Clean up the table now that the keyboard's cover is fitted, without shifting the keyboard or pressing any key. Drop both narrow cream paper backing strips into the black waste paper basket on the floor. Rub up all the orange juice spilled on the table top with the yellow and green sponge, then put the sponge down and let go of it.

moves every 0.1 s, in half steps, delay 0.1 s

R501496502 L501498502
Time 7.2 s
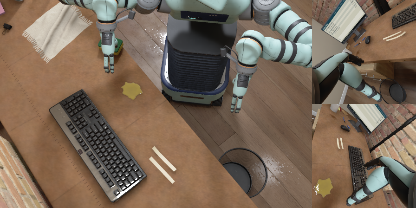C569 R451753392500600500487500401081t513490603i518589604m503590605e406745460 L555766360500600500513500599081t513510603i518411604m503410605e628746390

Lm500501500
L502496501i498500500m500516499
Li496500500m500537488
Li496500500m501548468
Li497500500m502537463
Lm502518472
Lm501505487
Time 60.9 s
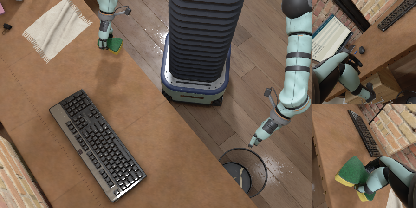C569 R434804439501600500462500408029t513519604i517560605m503561605e411714510 L573779328493600496564507577033t512492592i513429593m505464563e596711413

R496550509502500501500t500504500i500498500m500498500e517532494
R501536504t500505500e512524491 Le503504503
R502516501t500505500i500497500e509514496
Ri500497500m500497499e504504499 Le502502501
hold
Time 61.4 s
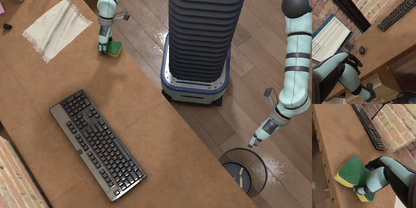C569 R433814441500600501462501408037t512514605i517563606m503563606e414720510 L573779328493600496564507577033t512492592i513429593m505464563e596711413

Rt501507499
R502498501
hold
hold
Ri500497499m500498499
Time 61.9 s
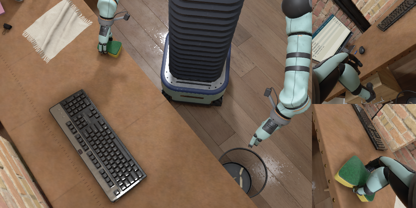C569 R433814441500600501462501408038t513513605i517564606m503563606e414720510 L573779328493600496564507577033t512492592i513429593m505464563e597711413

Rt500498501i501506501m500507500
Rt500484500i500516500m500519500
Rt500479499i500522499m500523500
Rt501481497i500519497m500520498
Rt501489498i500511498m500510499
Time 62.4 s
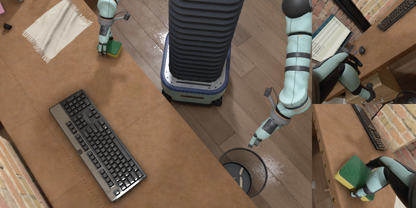C569 R433814441500600501461501408074t512496605i517583606m503583606e414720510 L573779328493600496564507577033t512492592i513429593m505464563e597711413

Rt500497499i500502499m500503499
Rm500499500
hold
hold
hold
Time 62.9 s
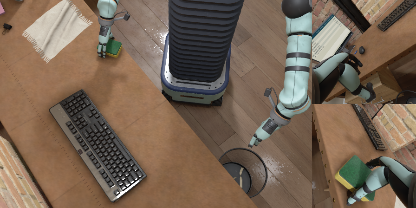C569 R433814441500600501462501408081t512490603i518588604m503588605e414720510 L573779328493600496564507577033t512492592i513429593m505464563e597711413

hold
R501488502
R501464502
R502438501
R502420501
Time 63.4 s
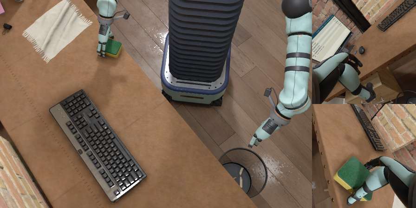C569 R433809441500600501461501408081t513491603i518588604m503588605e411715511 L573779328493600496564507577033t512492592i513429593m505464563e596711413

R502408499e474428496
R502406499e475420492 Le502502501
R500414500e481424492
R502430501
R502450501
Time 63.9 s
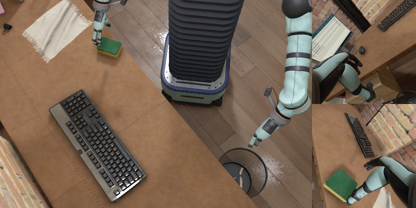C569 R432786440500600501462501408081t513491603i518588604m503588605e406695510 L573779328493600496564507577033t512492592i513429593m505464563e596710413

hold
R501492502
hold
hold
hold
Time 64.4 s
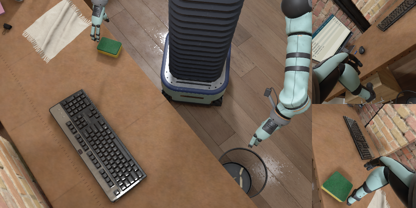C569 R432781440500600501461501408081t513491603i518588604m503588605e405692510 L573779328493600496564507577033t512492592i513429593m505464563e596710413

hold
hold
hold
hold
hold
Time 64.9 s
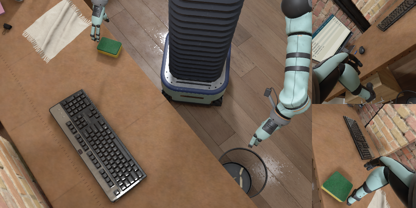C569 R432781440500600501462501408081t513491603i518588604m503588605e405692510 L573779328493600496564507577033t512492592i513429593m505464563e596710413

hold
hold
hold
hold
hold
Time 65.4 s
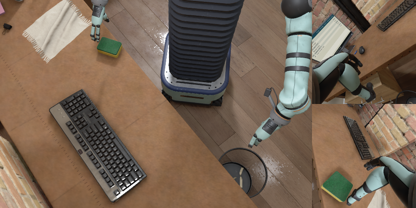C569 R432781440500600501462501408081t513491603i518588604m503588605e405693510 L573779328493600496564507577033t512492592i513429593m505464563e596710413

hold
hold
hold
hold
hold
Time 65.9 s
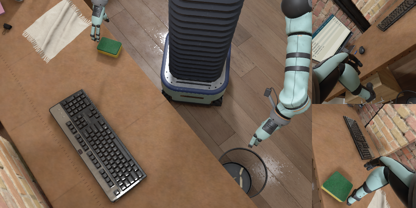C569 R432781440500600501462501408081t513491603i518588604m503588605e405693510 L573779328493600496564507577033t512492592i513429593m505464563e596710413

done
